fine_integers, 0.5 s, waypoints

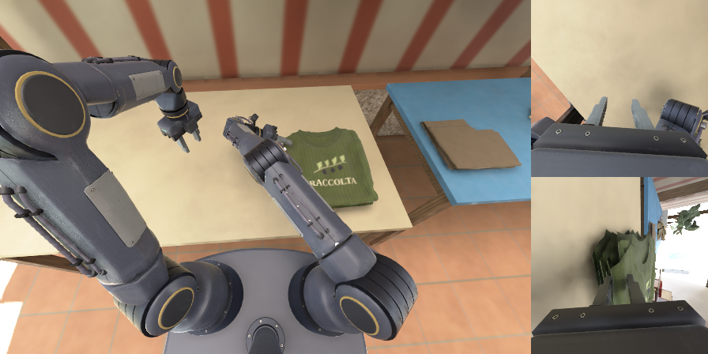R 594 -80 67, 6 -89 -46, 3 -46 89, 27. L 473 236 222, 0 0 -100, 86 -52 0, 44. Base. Camera 42 2 733, 52 0 -86, 1 -100 0
59398,-7970,6737,20435,653,424,2704,47255,23570,22211,27359,15410,-53,4361,0,0,0

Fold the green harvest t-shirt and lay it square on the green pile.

59441,-8467,6896,20382,690,381,772,47234,23581,22178,27281,15529,-49,4362,9,-39,-1
